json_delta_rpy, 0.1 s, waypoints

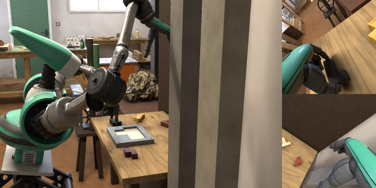R 479 -244 434, 0 0 -100, 100 0 0, 96, tips 15 -12 123, 21 106 124, 4 106 125, -13 107 122, -28 104 102. L 411 280 26, 0 0 -100, 7 -100 0, 47, tips 15 -5 125, 15 -89 125, 6 -44 74, -10 -40 66, -22 -39 60. Base. Camera 52 -1394 584, 28 93 -24, 96 -29 0

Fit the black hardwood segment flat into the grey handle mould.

{"right": {"position": {"x": -0.7, "y": 0.2, "z": 0.3}, "rotation": {"roll": 0.0, "pitch": 0.2, "yaw": -0.1}}, "left": {"position": {"x": 0.0, "y": -0.1, "z": 0.2}, "rotation": {"roll": -0.1, "pitch": 0.5, "yaw": -0.5}, "grip": 0.30, "thumb": {"thumb_x": 1.0, "thumb_y": -25.0, "thumb_z": -2.0}, "index": {"index_x": 2.0, "index_y": 25.0, "index_z": -2.0}, "middle": {"middle_x": 0.0, "middle_y": 0.0, "middle_z": -3.0}, "ring": {"ring_x": 0.0, "ring_y": 0.0, "ring_z": -3.0}, "little": {"little_x": 1.0, "little_y": 0.0, "little_z": -3.0}}, "base": {"forward": 0.5, "left": -0.6, "turn_left": 0.0}}
